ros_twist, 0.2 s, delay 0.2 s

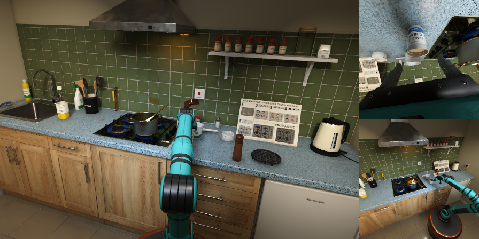R 398 215 157, 64 39 -66, -57 82 -7, 92. Base. Camera -687 -525 720, 75 56 -36, 60 -80 3

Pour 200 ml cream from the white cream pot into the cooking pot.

twist: {linear: {x: 0.018, y: 0.012, z: -0.022}, angular: {x: 0.00, y: 0.00, z: 0.00}}
gripper: {position: 0.092}
cmd_vel: {linear: {x: 0.000, y: 0.000}, angular: {z: 0.00}}
